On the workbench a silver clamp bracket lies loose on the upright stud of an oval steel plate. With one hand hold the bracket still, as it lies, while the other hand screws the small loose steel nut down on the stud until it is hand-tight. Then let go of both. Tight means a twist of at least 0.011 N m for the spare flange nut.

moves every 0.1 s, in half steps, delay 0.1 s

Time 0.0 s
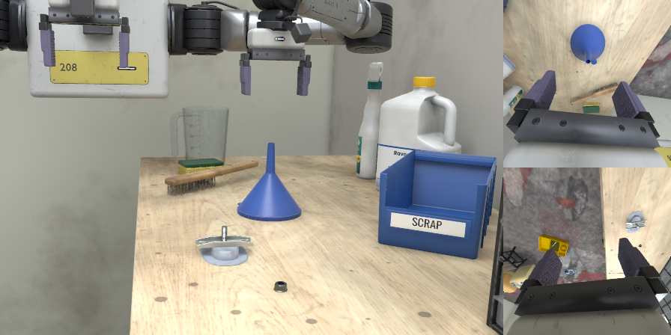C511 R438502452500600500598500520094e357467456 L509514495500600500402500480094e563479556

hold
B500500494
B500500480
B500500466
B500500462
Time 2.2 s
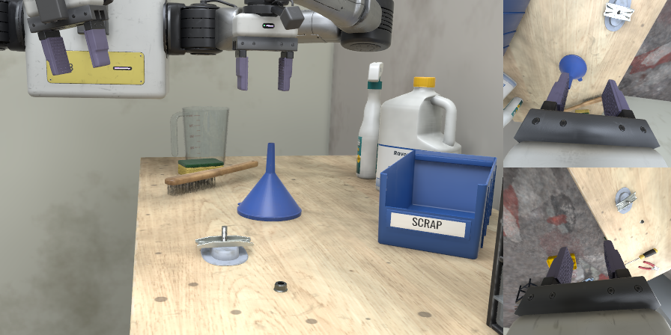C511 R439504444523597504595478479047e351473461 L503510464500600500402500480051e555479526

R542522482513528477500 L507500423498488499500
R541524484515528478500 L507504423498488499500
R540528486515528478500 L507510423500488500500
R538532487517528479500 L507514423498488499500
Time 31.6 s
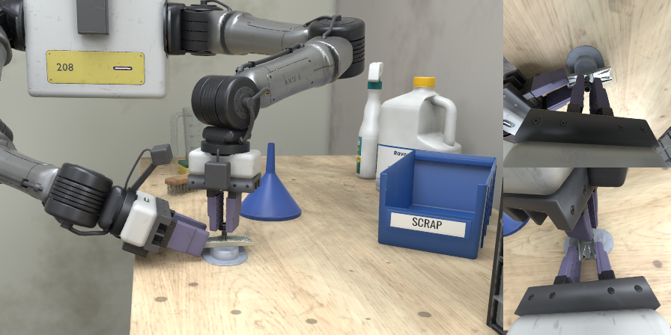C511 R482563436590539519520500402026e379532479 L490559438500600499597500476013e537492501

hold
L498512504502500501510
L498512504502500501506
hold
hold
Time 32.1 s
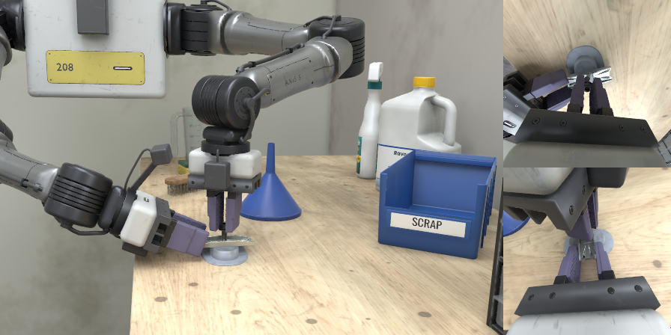C511 R482563436590539519520500402026e379532479 L490559438500600500597500475015e537492501

hold
hold
L503496499498476499500
L501490498498432499500
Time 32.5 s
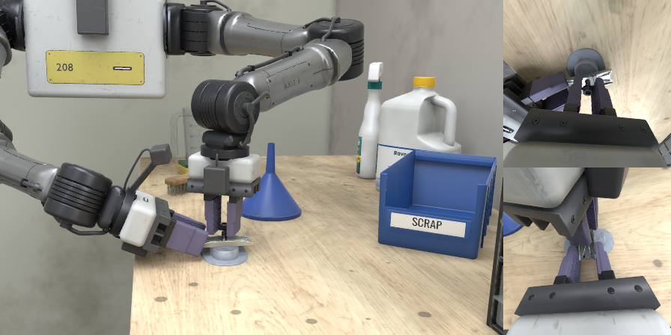C511 R482563436590539519520500402026e378532479 L490561438500600500597500477019e537493501

L501490498500398500500
L499494497500384500500e500498500
L501500498500382500500
L500500500500384500500
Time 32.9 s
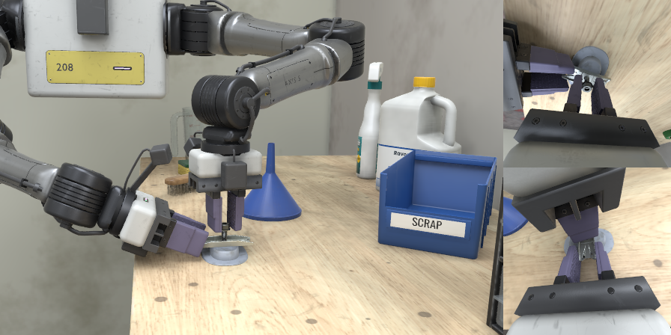C511 R482563436590539519520500402026e379532479 L490559438500600500589500547019e537493501

L500500500502384501500
L500500500502384501500e497502497
L500502500500384500500
L500500500498384499500
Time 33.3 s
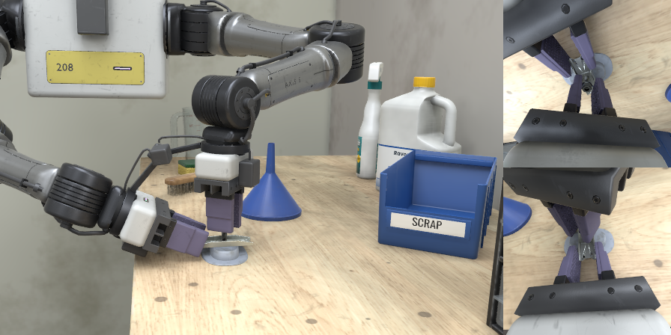C511 R482564436590539519520500402026e379532479 L490559438500600500525500597019e537494502

L500502500500384500500
L500500500500384500500e498506499
L500500500500384500500
L500500500500382500500
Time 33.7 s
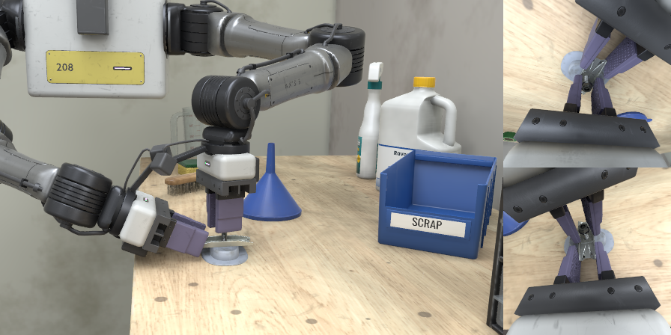C511 R482563436590539519520500402026e378532479 L490559438500600500445500583019e537495502

L500500500500382500500e500502500
L500500500500384500500
L500498500500384500500
L500500500500384500500
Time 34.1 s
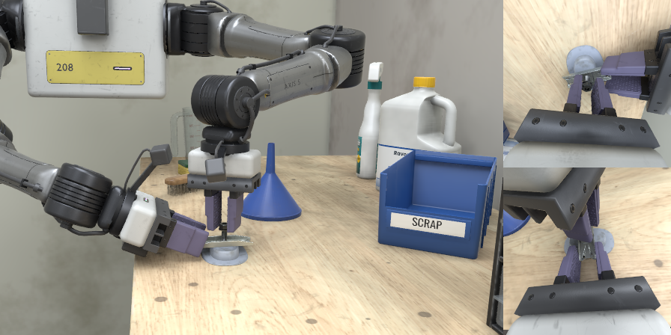C511 R482564436590539519520500402026e379532479 L490559438500600500401500515019e537496502

L500500500500384500500e498506499
L500502500500384500500
L501500498500408500500
L500500500500452500500
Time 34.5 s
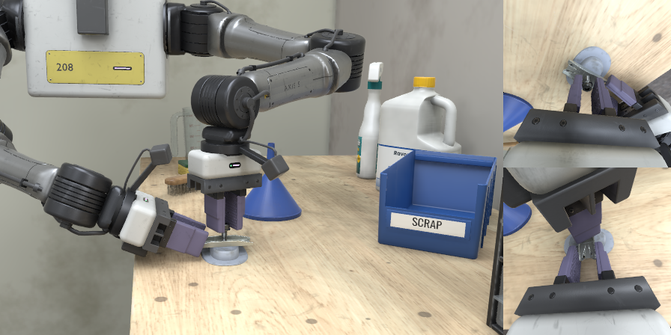C511 R482564436590539519520500402026e378532479 L490559438500600500422500437019e537498503

hold
hold
hold
L500500500500500500495
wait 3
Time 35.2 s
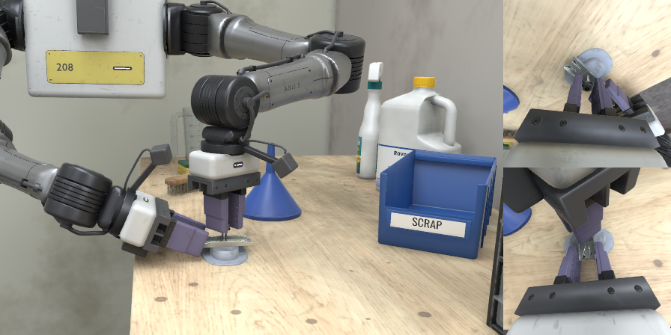C511 R482564436590539519520500402026e379532479 L490559438500600500430500428019e537499503

hold
L500500500500502500496
hold
L500500500500500500496
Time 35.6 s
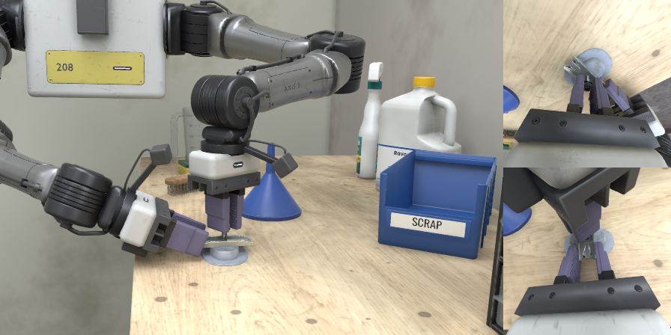C511 R482564436590539519520500402026e379532479 L490559438500600500430500429014e537499503

L500504500500508500505
L499510502500524500500e500498500
L500512504500554500500e502494501
L500512504500590500500e502496501
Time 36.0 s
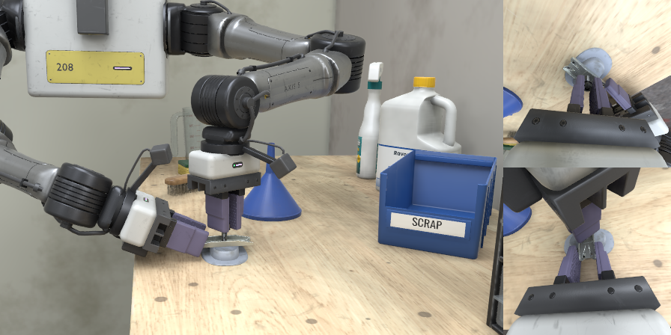C511 R482563436590539519520500402026e379532479 L490559438500600500425500434013e537498503

L500512504500616500500e499498497
L498514504500626500500e499496497
L498514504503626499500
L498512504503626499500
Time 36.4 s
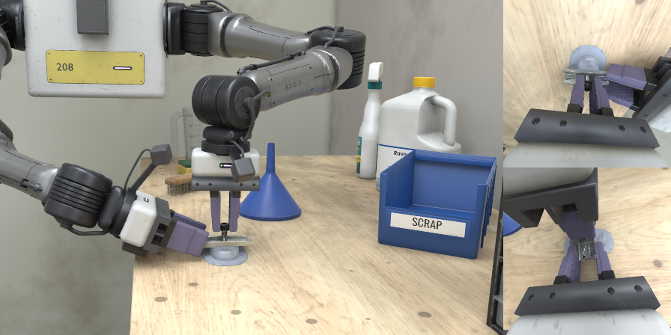C511 R482563436590539519520500402026e379532479 L490559438500600499400500503013e538496503

L498512504500626500500
L498512504500626500500e499494497
L498512506501626498500e499492497
L498512506501628498500e497498497
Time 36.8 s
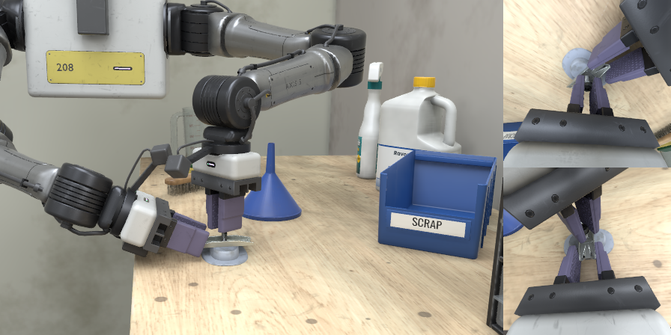C511 R482563436590539519520500402026e379532479 L490559438500600499439500579013e537495502

L498512506502628501500e497500497
L498512506502626501500e497498497
L498512506501626498500e500498500
L498512506501626498500e497500497
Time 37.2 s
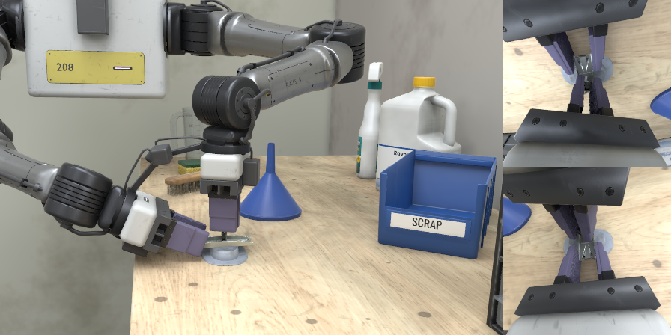C511 R482563436590539519520500402026e379532479 L490559437500600500525500597013e537494502

L498512506503626499500e497498497
L500512506502626501500e499494497
L500512506502626501500
L500512506500626500500
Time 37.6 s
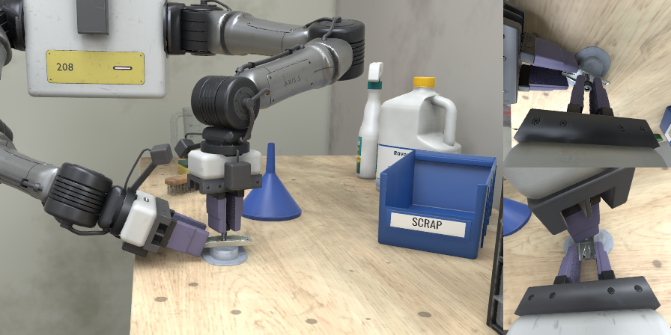C511 R482563436590539519520500402026e379532479 L490559437500600500591500541013e537492501

L500510504501600498500
L501504503503552499500
L500502500
L500502500500502500500
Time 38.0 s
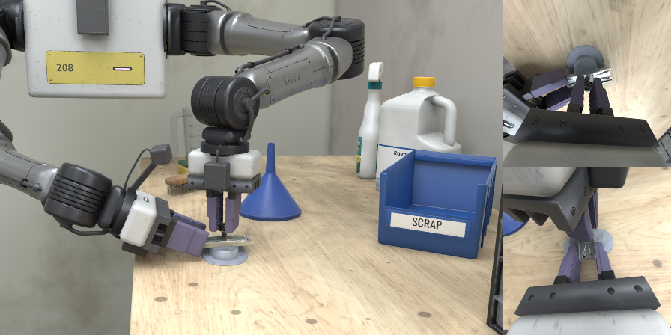C511 R482563436590539519520500402026e378532479 L490559438500600500597500476013e537492501

hold
hold
L500502500500500500510
L500502500500500500506
hold
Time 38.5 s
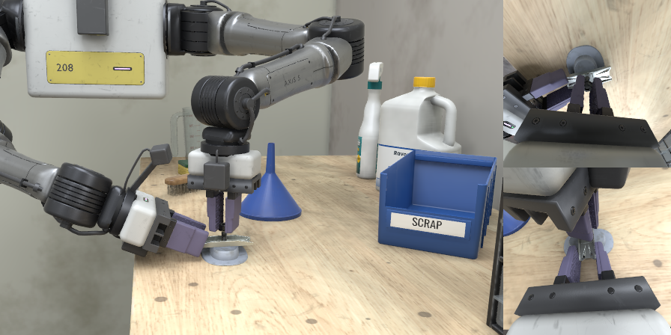C511 R482563436590539519520500402026e378532479 L490559437500600500597500475013e537492501

hold
L500500500500474500500
L500498500500430500500e500498500
L500498500500398500500
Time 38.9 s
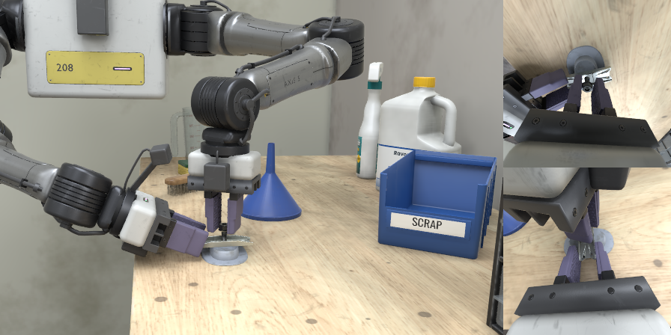C511 R482564436590539519520500402026e378532479 L490560438500600500598500481019e537492501

L500498500500386500500
L502502501500384500500e500504500
L500500500500382500500
L500500500500384500500
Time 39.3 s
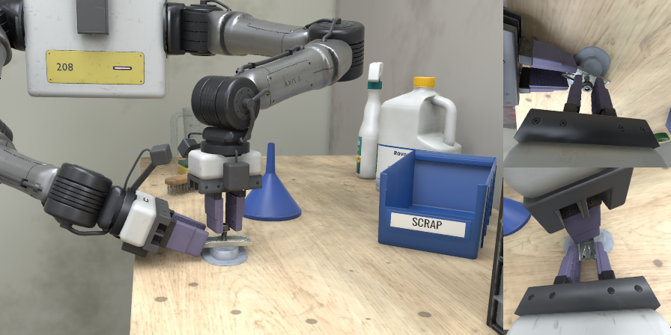C511 R482564436590539519520500402026e379532479 L490559438500600500583500555019e537493501

L500500500500384500500e500502500
L500502500500384500500
L500500500500384500500
L500500500500384500500
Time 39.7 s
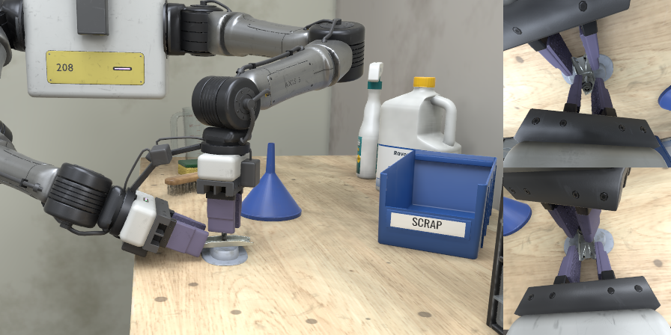C511 R482564436590539519520500402026e378532479 L490559438500600500514500599019e537494502

L500500500500384500500e501504503
L500500500500384500500
L500500500500384500500
L500500500500382500500e500502500
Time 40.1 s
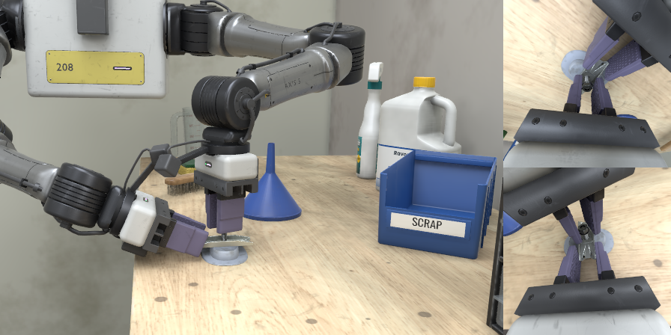C511 R482563436590539519520500402026e379532479 L490559438500600500437500577019e537495502

L500500500500382500500
L500500500500384500500
L500500500500384500500
L500500500500384500500e501504503
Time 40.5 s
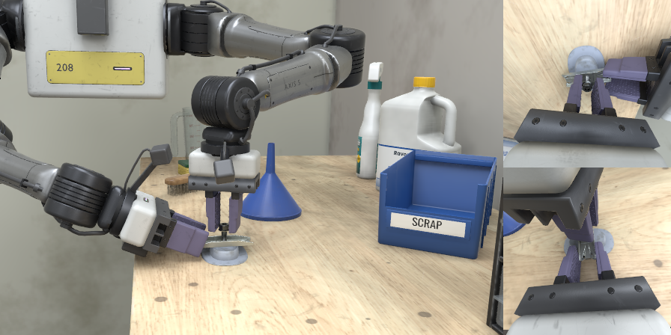C511 R482564436590539519520500402026e378532479 L490559438500600500400500504019e537496502

L500500500500384500500
L500500500500408500500
L500500500500454500500
L500500500500486500500
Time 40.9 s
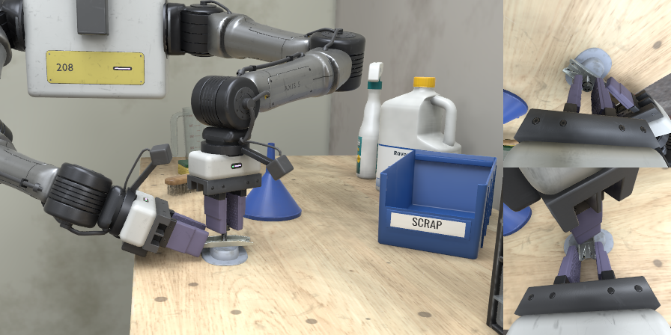C511 R482563436590539519520500402026e378532479 L490559438500600500426500433019e537498502

hold
hold
L500500500500502500495
hold
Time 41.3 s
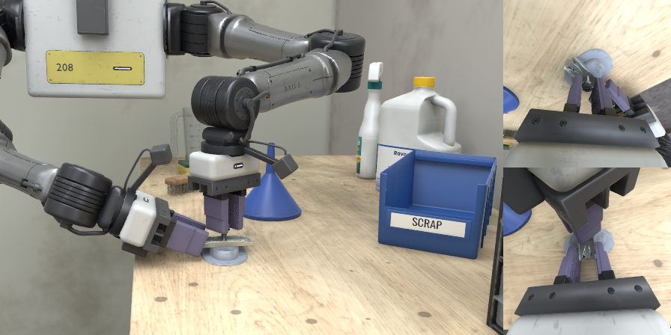C511 R482564436590539519520500402026e378532479 L490559438500600500430500428019e537498503

hold
hold
L500500500500500500496
hold
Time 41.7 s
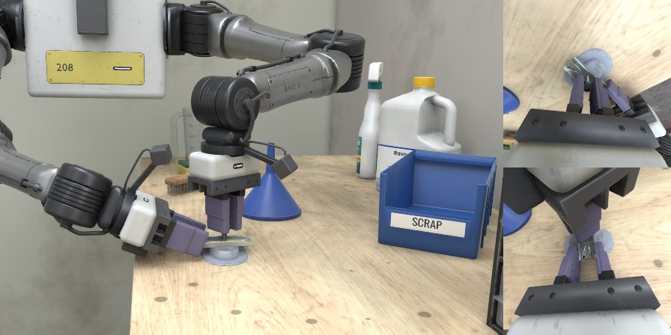C511 R482564436590539519520500402026e378532479 L490559438500600500430500429014e537498503

L500500500500500500496
L500500500500500500505
L500502500500508500500
L499508502500524500500
L498510504500554500500
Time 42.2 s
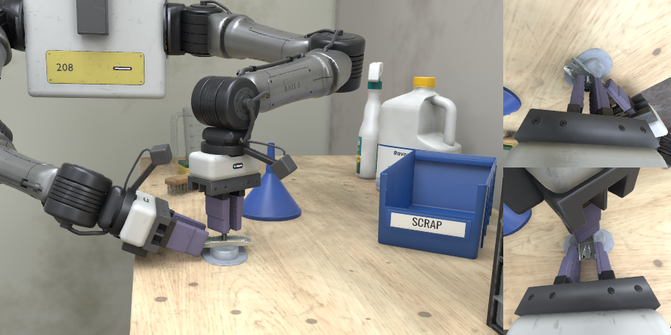C511 R482564436590539519520500402026e378532479 L490559438500600500427500432013e537498503

L500512504500592500500e499496497
L500512504500616500500e501490498
L500512504500624500500e498492495
L498512504500624500500
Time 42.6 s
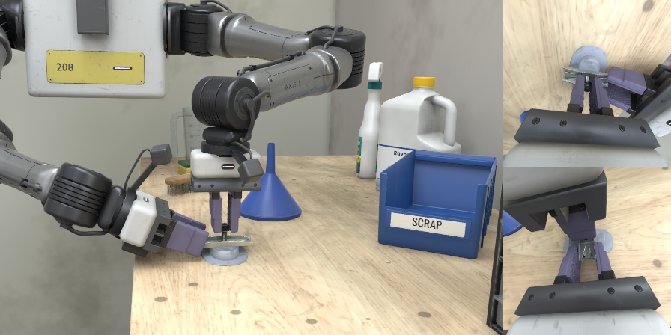C511 R482564436590539519520500402026e379532479 L490559438500600499400500491013e537496502

L498512504503626499500
L498512504501628498500
L498512504500626500500e499494497
L500512504502626501500
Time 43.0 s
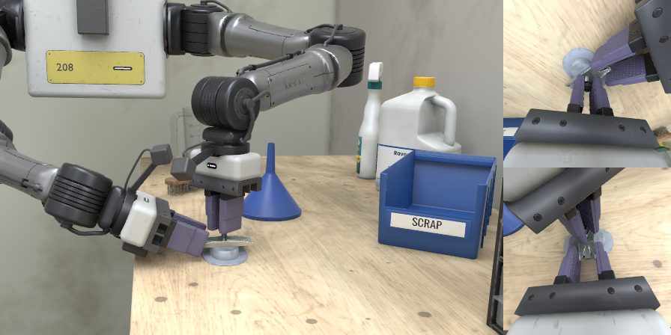C511 R482563436590539519520500402026e379532479 L490560438500600499431500572013e537496502

L498512504503626499500
L498512504501626498500
L498512504500626500500e500496500
L500512504502626501500e499492497
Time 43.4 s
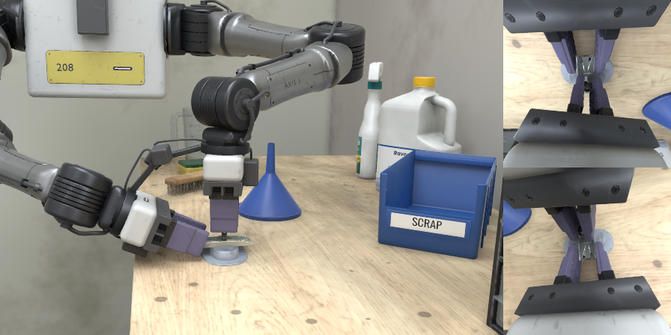C511 R482563436590539519520500402026e378532479 L490560438500600500513500599013e537494502

L500512504500626500500e499494497
L498512504500628500500
L498512504500628500500
L500512504501626498500
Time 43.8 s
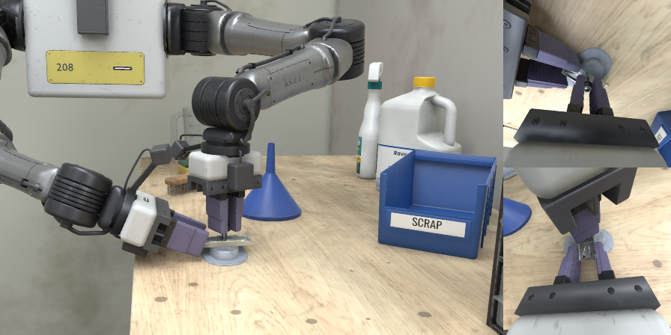C511 R482563436590539519520500402026e379532479 L490560438500600500586500551013e537492501

L500512504500626500500e499494497
L500508504500598500500e499494497
L499504502501550498500
L500500500
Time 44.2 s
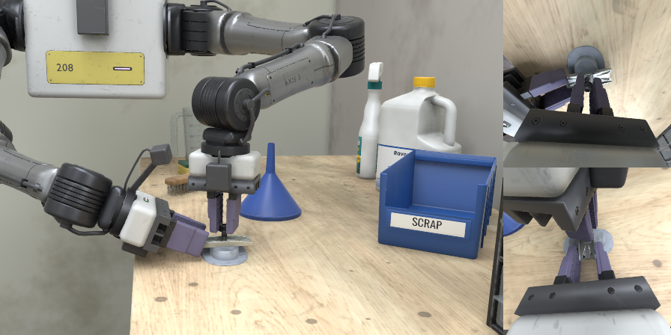C511 R482563436590539519520500402026e378532479 L490560438500600499597500477013e537491501

hold
L500500500500500500500
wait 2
L500500500500500500510
L502500501500500500506
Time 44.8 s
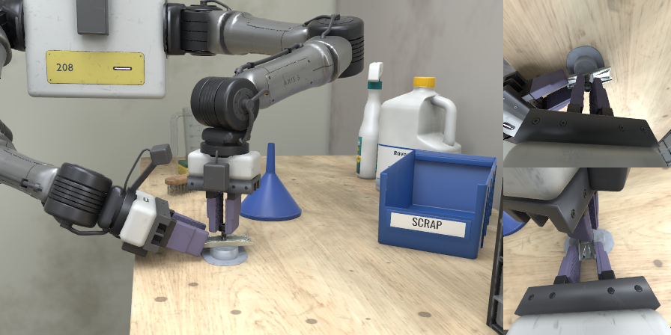C511 R482563436590539519520500402026e378532479 L490560438500600500597500475013e537491501

hold
hold
L500500500500476500500
L498500499500432500500
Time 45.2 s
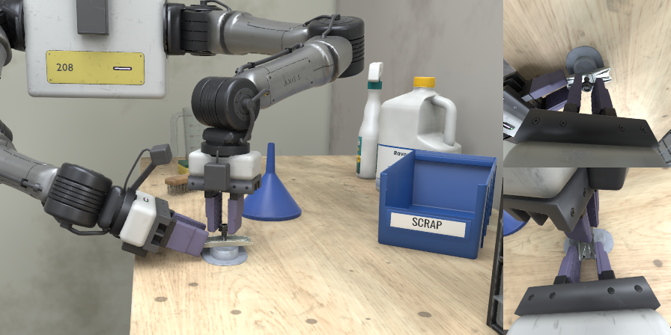C511 R482563436590539519520500402026e378532479 L490560438500600500597500475019e537491501

L500500500500398500500
L500500500500386500500e500502500
L501500498500382500500
L501500498500382500500
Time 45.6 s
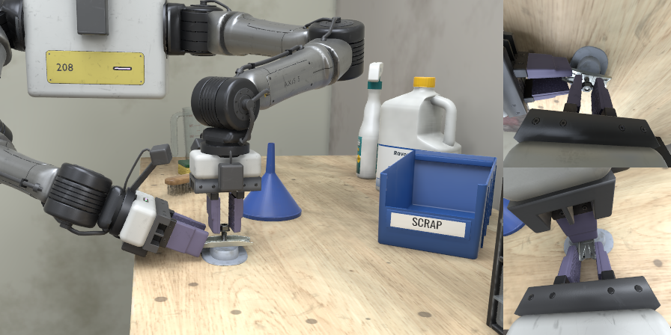C511 R482564436590539519520500402026e378532479 L490560438500600500593500536019e537492501

L500500500500384500500e500502500
L500500500500384500500
L500500500500384500500
L500500500500384500500
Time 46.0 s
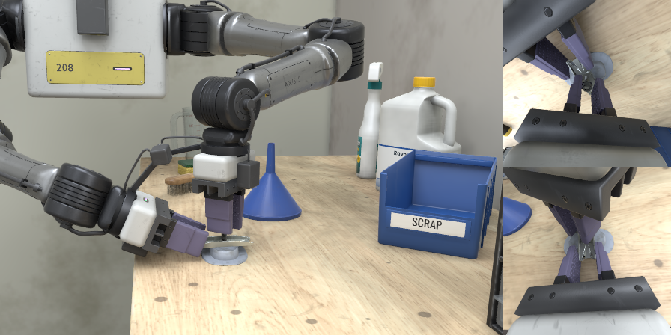C511 R482564436590539519520500402026e378532479 L490560438500600500535500594019e537493501

L500500500500384500500e500500500
L500500500500384500500
L500498500500384500500
L500502500500382500500
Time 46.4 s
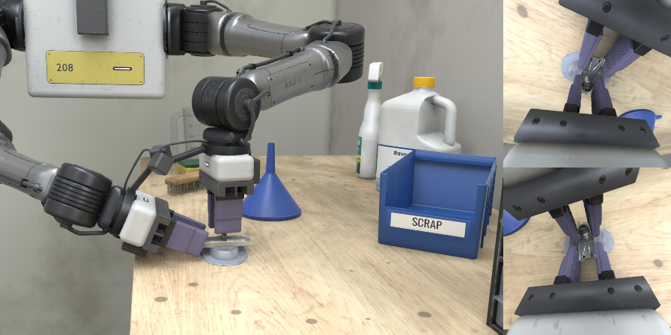C511 R482564436590539519520500402026e378532479 L490559437500600500454500589019e537494502

L498500499500382500500
L500500500500384500500e500500500
L500500500500384500500
L500500500500384500500
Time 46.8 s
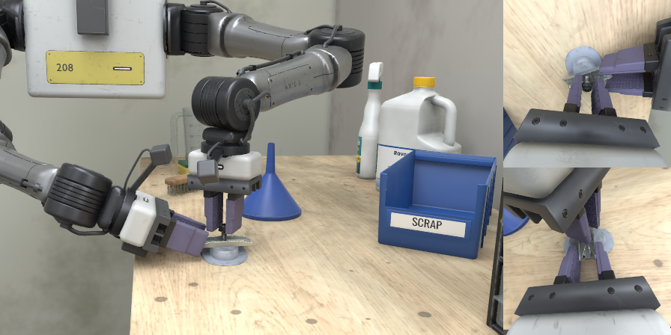C511 R482564436590539519520500402026e378532479 L490560438500600500403500525019e537496502

L500502500500384500500
L500500500500384500500e501504503
L500500500500408500500
L500500500500452500500
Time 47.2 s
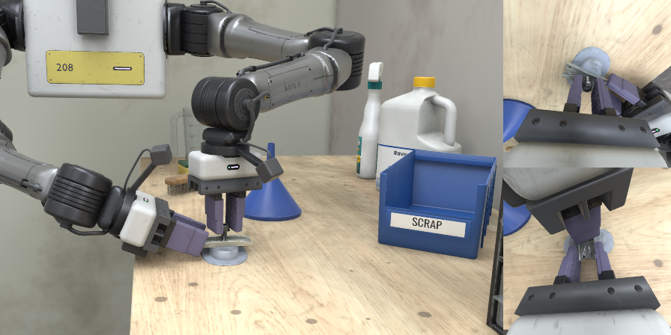C511 R482564436590539519520500402026e378532479 L490560438500600500417500445019e537497502

L500500500
hold
hold
L500500500500502500495
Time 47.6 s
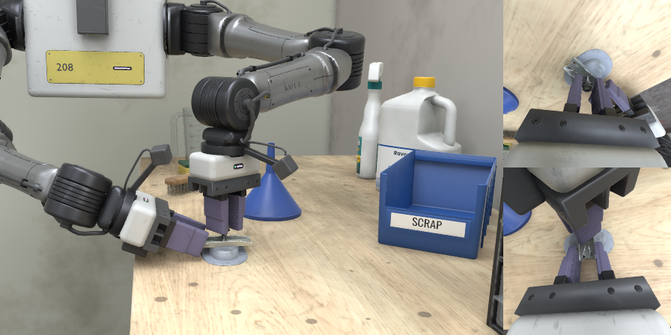C511 R482564436590539519520500402026e379532479 L490560438500600500430500428019e537497502

hold
L500500500500500500500
hold
L500500500500500500495
